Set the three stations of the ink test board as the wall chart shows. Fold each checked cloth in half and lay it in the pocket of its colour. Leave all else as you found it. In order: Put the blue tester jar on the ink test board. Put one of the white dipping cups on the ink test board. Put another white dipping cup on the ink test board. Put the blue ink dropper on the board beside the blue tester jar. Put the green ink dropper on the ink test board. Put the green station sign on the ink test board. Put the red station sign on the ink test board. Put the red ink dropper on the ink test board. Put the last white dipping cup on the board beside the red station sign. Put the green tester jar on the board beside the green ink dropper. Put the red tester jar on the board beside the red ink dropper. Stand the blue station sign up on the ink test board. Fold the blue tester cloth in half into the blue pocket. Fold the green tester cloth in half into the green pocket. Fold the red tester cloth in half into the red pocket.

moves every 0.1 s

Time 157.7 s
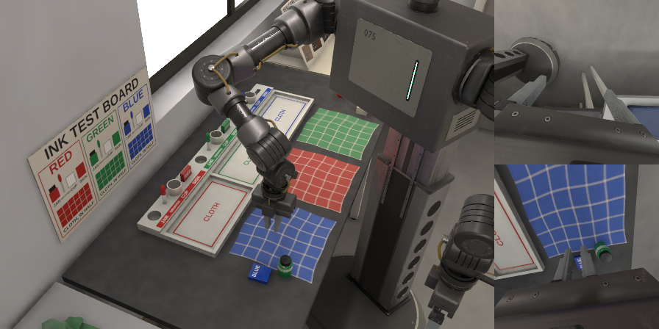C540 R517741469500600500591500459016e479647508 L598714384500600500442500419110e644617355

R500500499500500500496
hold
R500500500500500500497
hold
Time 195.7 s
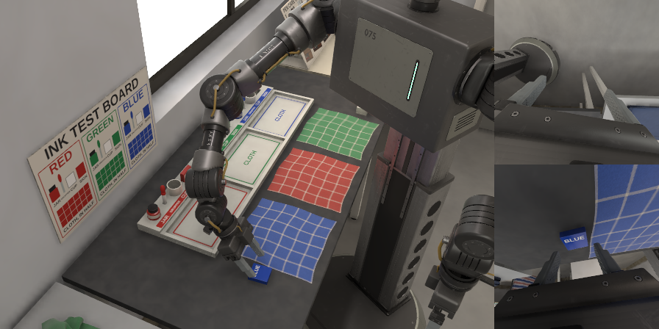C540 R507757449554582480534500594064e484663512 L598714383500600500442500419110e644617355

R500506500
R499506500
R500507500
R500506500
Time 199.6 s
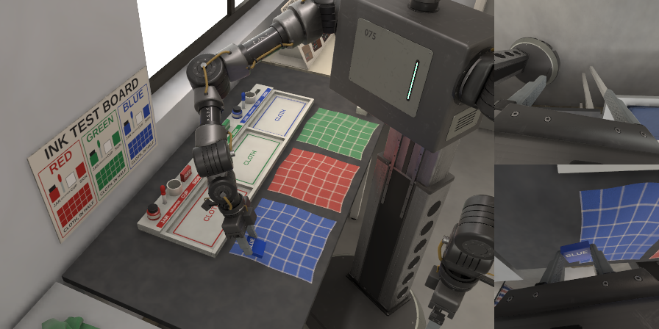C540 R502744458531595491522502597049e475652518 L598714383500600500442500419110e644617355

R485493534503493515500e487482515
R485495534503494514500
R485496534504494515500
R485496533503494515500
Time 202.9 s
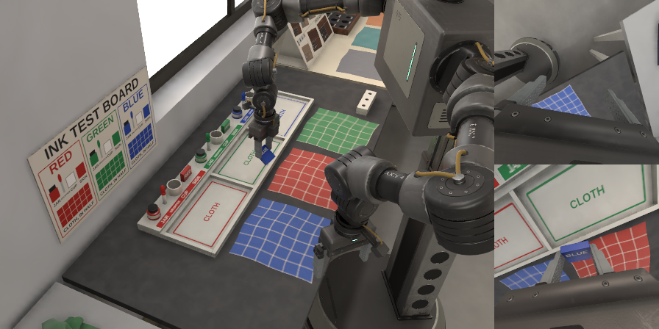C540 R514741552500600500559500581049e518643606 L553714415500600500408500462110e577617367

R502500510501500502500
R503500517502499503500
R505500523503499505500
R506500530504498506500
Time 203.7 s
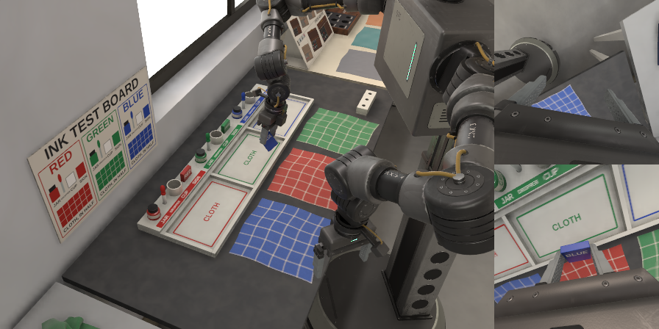C540 R518741573485599508556502583049e523642620 L553714415500600500408500462110e577617367

R509500544505498509500e513498528
R509500543506498509500e512499526
R508500544506498509500e515500527
R509499544506498508500e518501530
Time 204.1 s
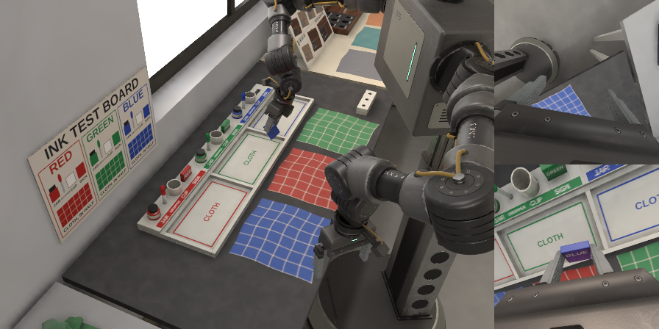C540 R521741588475596514554502584049e528642631 L553714415500600500408500462110e577617367

R509499543505498509500e521500532
R509499543505498509500
R508499543505499509500e533505541
R508499543505498509500e546508547
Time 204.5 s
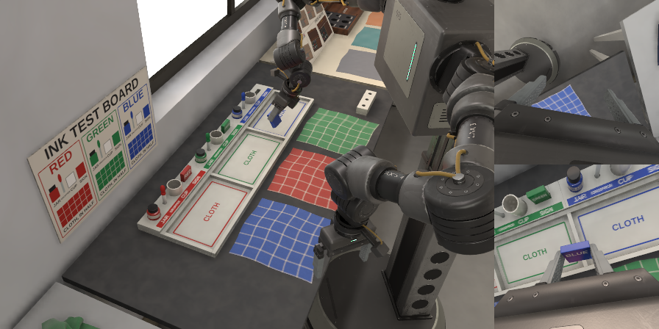C540 R525741606462590520551503586049e538643644 L553714415500600500408500462110e577617367

R509500543505498509500e555504551
R508499536504498508500
R507498529503499507500
R506498523503499506500e552498533
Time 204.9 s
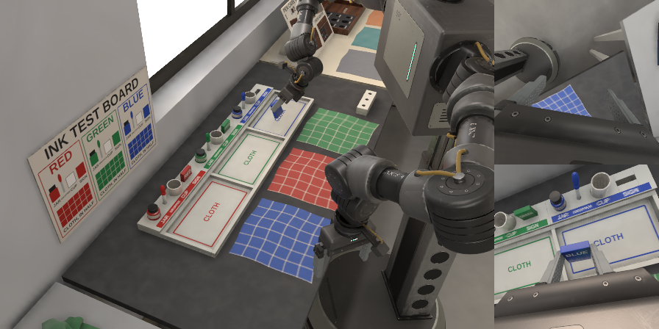C540 R528741621453584525549502587049e558643662 L553714415500600500408500462110e577617367

R504498522503498506500e551500528
R502497523502498506500e545502521
R502496526502498506500e534502514
R501496527503498507500e527505509
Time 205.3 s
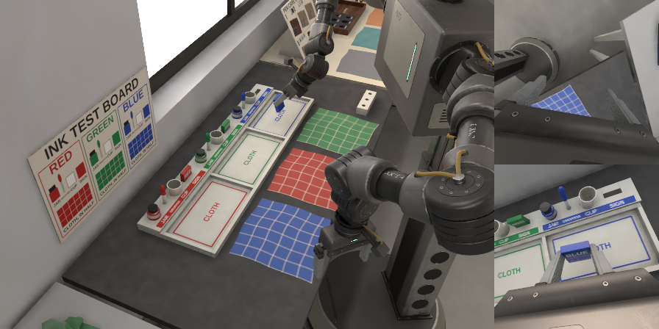C540 R531740631447580527548502588049e575643670 L553714415500600500408500462110e577617367

R501497533504498508500e525506507
R501498540505498509500e526505507
R500498544505498510500e523502506
R499498544505498510500
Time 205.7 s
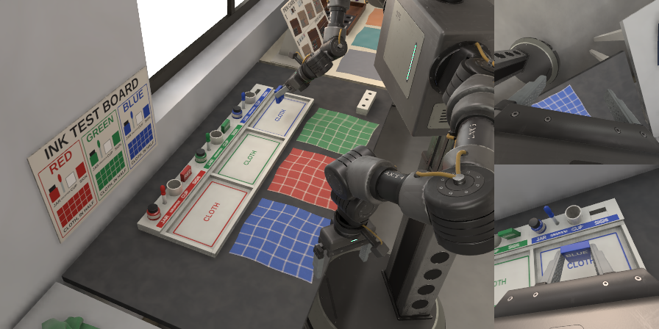C540 R532740646438572531546501589049e585644673 L553714415500600500408500462110e577617367

R495499543505497510500
R490499542505497510500
R482500539505498509500
R476501535504499508500
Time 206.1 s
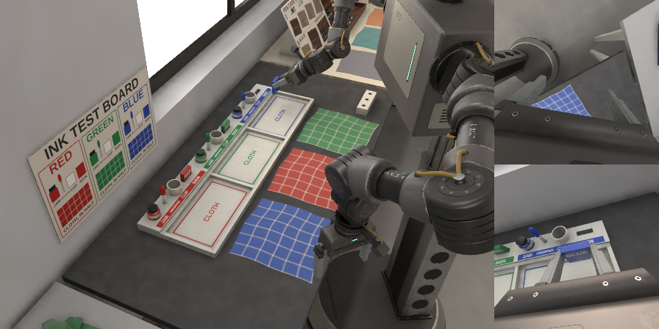C540 R528739662428562533542501591049e589643674 L553714415500600500408500462110e577617367

R469502529503499505500
R467504524
R468507519
R474511516
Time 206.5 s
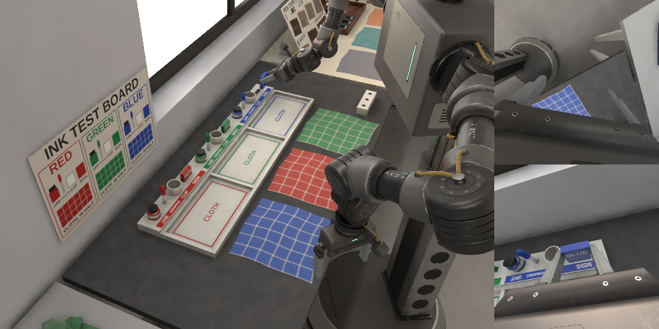C540 R518741672425557534541500591049e586644673 L553714415500600500408500462110e577617367

R482513510
R491513506
R497510502
R500507501
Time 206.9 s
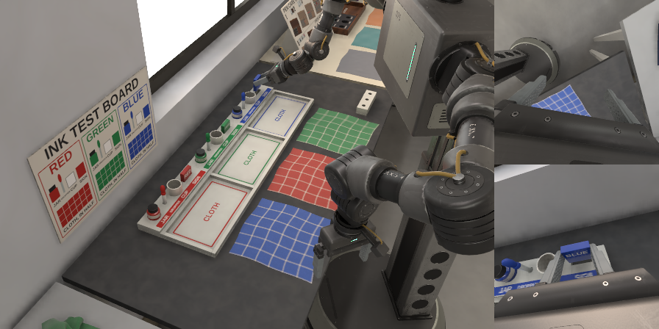C540 R511746676426558534542500591049e583648671 L553714415500600500408500462110e577617367

R500504499
hold
hold
hold
R500501500
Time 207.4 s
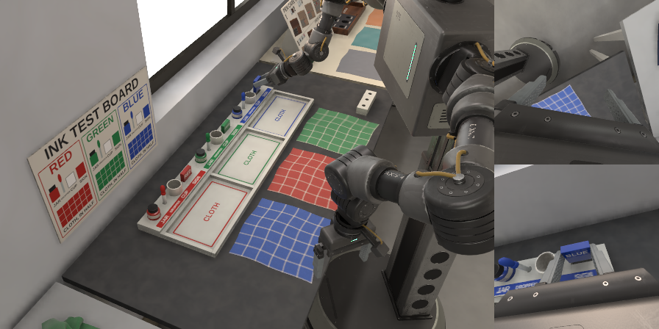C540 R511747676426558534542500591049e582648671 L553714415500600500408500462110e577617367

R500502500
R500503500
R500503500
R500504500
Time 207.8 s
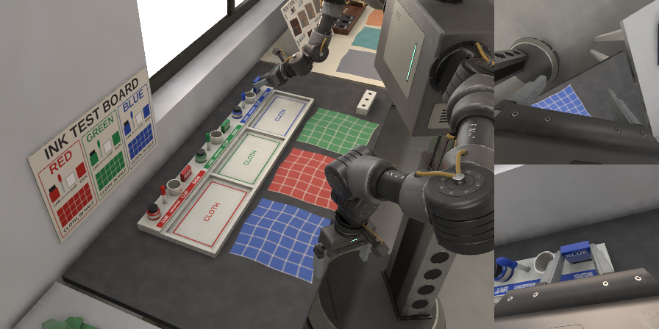C540 R511748676426558534542500591049e582649671 L553714415500600500408500462110e577617367

R500505500
R500506500
R501506500
R501506499e493505496
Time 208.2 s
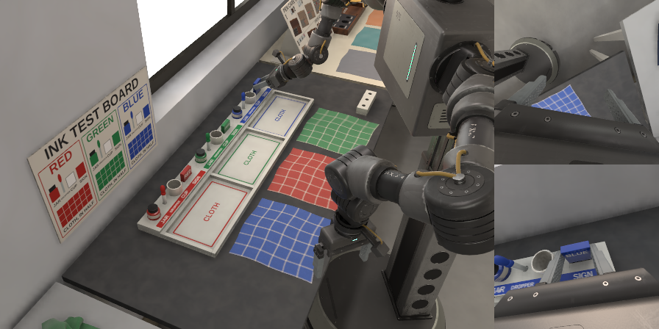C540 R511750676425557534542500591049e581651670 L553714415500600500408500462110e577617367

R500500500e500500500
R500500500
hold
hold
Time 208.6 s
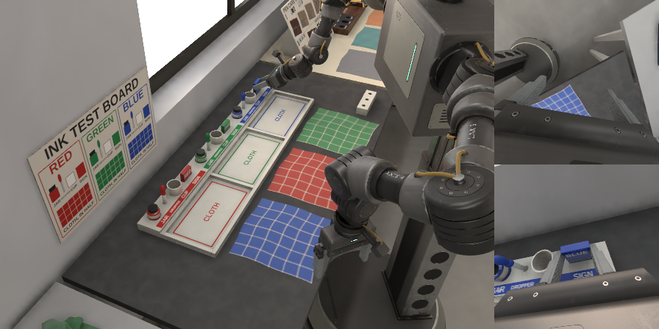C540 R511750676426558534542500591049e581651670 L553714415500600500408500462110e577617367

hold
hold
hold
R501499500
hold
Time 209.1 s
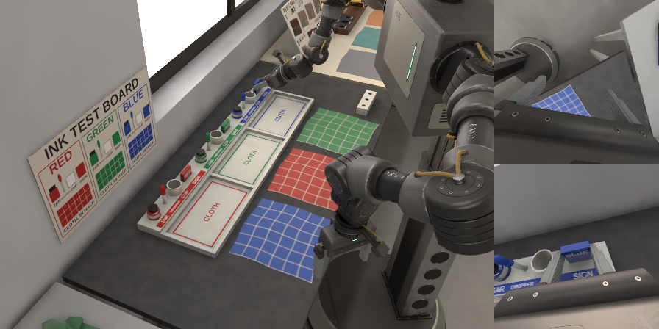C540 R511750676426558534542500591049e581651670 L553714415500600500408500462110e577617367

R501499501
hold
R500501501
R500503500
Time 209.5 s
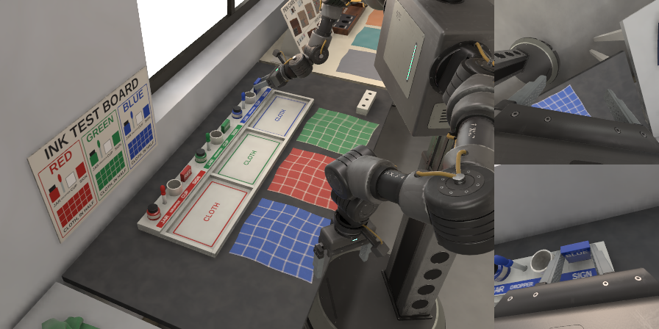C540 R511750676426558534542500591049e582651670 L553714415500600500408500462110e577617367

R500505500
R500506500
R500506500
R500506499
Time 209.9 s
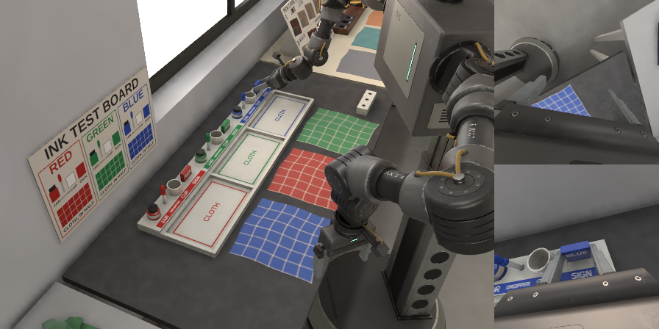C540 R511753676426558534542500591049e581653669 L553714415500600500408500462110e577617367

R501506499
R501506500
R501506501
R500506500
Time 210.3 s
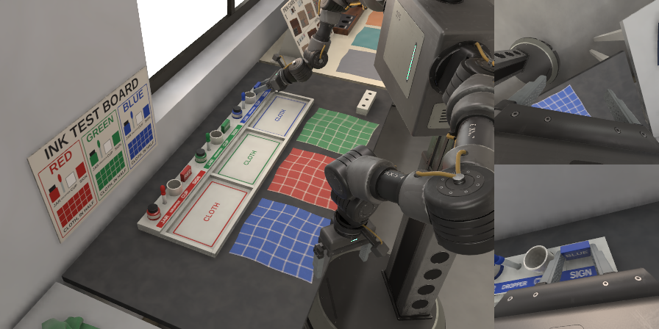C540 R511755676426557534542500591049e580655668 L553714415500600500408500462110e577617367

R500506500
R500505499
R500500500
hold
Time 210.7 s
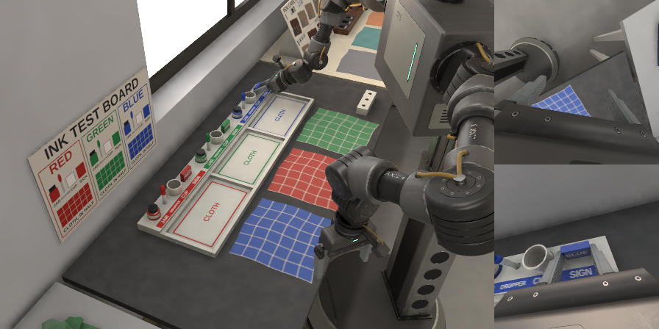C540 R511756676425557534542500591049e580656667 L553714415500600500408500462110e577617367

R500500500
hold
hold
hold
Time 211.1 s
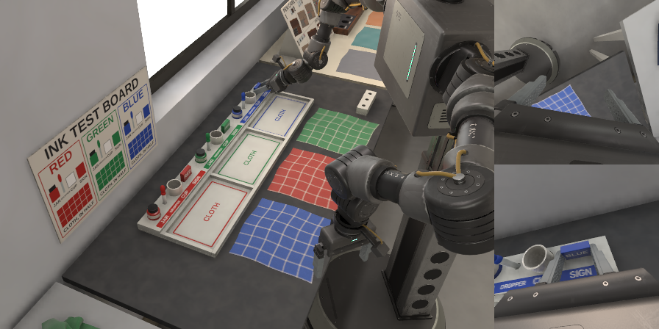C540 R511756676426557534542500591049e580655668 L553714415500600500408500462110e577617367

R500500500500500500512
hold
hold
hold
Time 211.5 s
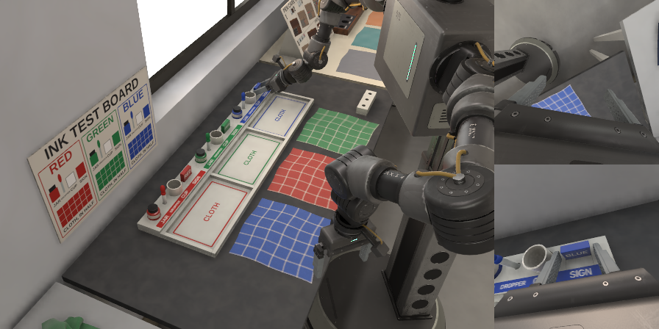C540 R511756676426558534542500591061e580656668 L553714415500600500408500462110e577617367

R501499500
R504495498
R508490497
R511485495
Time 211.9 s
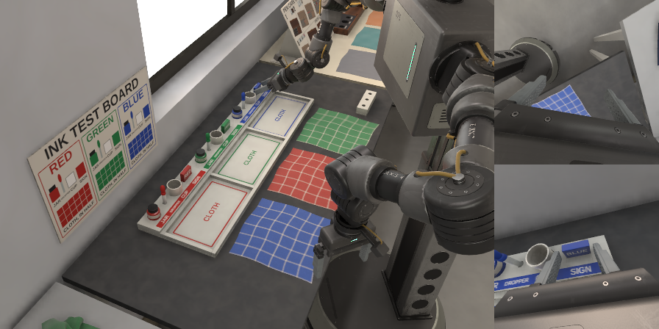C540 R513753675426558534542500591061e581654669 L553714415500600500408500462110e577617367

R513482495
R514481494
R514482494
R512484494
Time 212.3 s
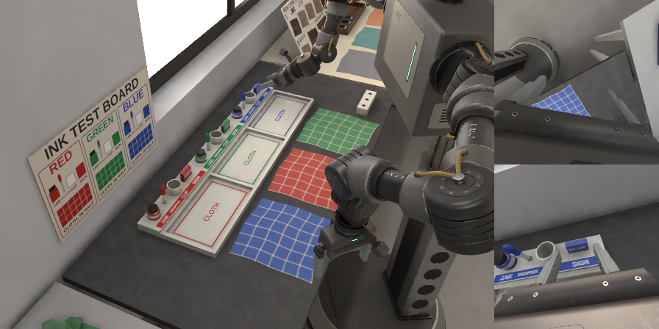C540 R519746673426558534542500591061e585649672 L553714415500600500408500462110e577617367

R509487495
R506492498
hold
hold
hold
